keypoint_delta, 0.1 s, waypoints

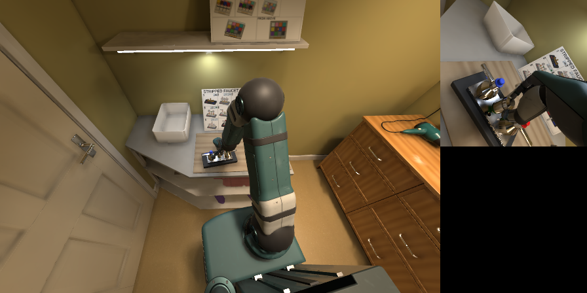R -3 714 532, 11 99 7, -45 -1 89, 17, tips 15 24 125, 15 69 125, 7 43 71. Base. Head -12 52. Camera 821, 0 78 62, 100 0 0

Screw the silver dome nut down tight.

R475516458554469592535470565t500500500i500500500m500500503 B500500499
